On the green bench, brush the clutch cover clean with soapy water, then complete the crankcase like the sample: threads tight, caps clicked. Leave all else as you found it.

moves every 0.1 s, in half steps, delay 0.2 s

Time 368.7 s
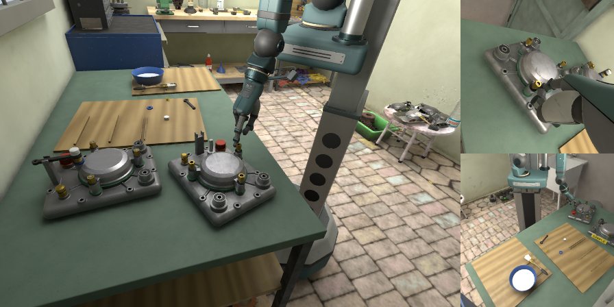C536 R518593403510599512436516425000t533578595i527610621m505540564e537449432

R512500483500494500500
R505500481i500501499
R495500477500498500500
R490498480i500503499
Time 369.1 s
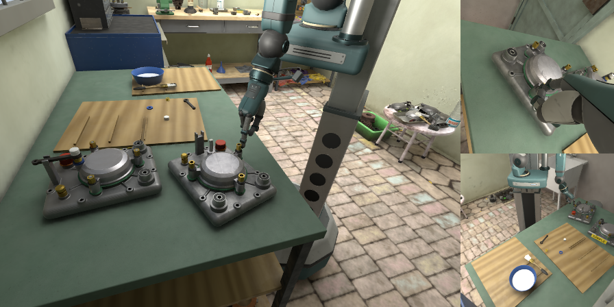C536 R521593402510599512439516423000t533578595i529608622m505540564e539449431

R484498486
R479498494500504500500i499504499
R478500503500506500500i498503499
R483500513500506500500
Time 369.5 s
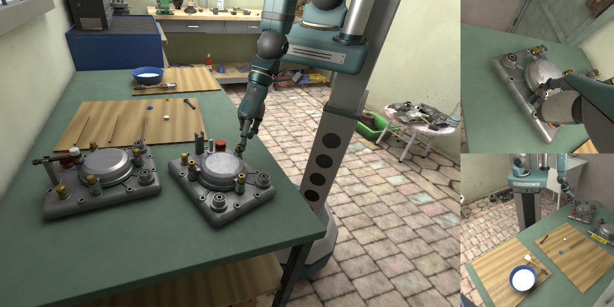C536 R520593398509599513440516422000t533578595i530608622m505540564e539450430

R489500519500506500500
R496500522i499498501
R505500521500502500500i499497501
R512500519i500496501
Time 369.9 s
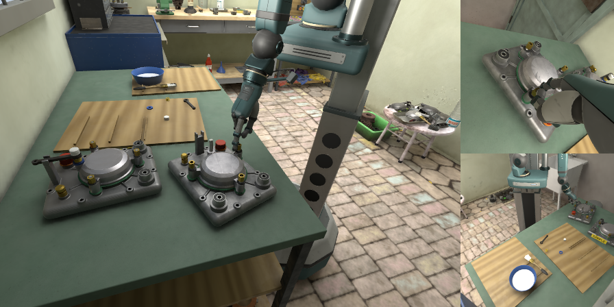C536 R516593399510599512437516424000t533578595i529613620m505540564e538450431

R517500512i501497501
R521500507500496500500i502497501
R518500498500494500500i502499501
R519500490500494500500
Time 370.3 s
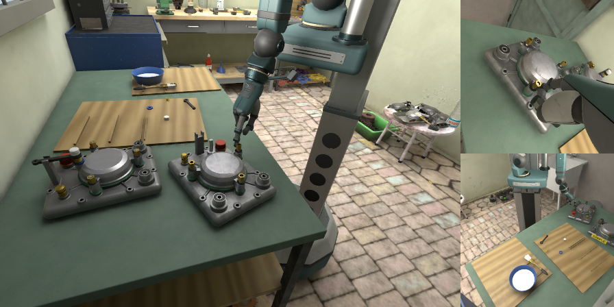C536 R518593403510599512436516425000t533578595i527610621m505540564e537449432

R513500481500494500500i503500500
R506500477500494500500
R497498478
R490498480i501503499
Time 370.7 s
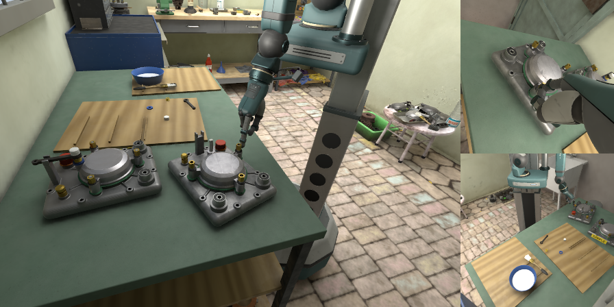C536 R521593402510599512438516423000t533578595i529608622m505540564e539449431

R484500486500502500500
R481500495i499502499
R480500503500504500500i498502499
R483500513500506500500
